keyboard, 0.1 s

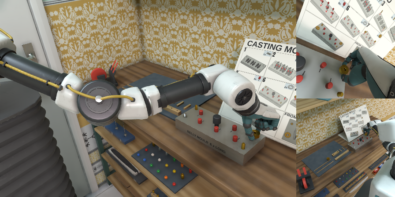R 270 458 561, 4 100 3, 89 -5 46, 11, tips 8 29 124, 20 66 126, 6 44 72, -10 40 66, -21 40 59. Base. Camera 522, -5 48 87, 99 10 0

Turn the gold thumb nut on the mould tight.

> x11 thumb 0 -4 1 index -1 4 1
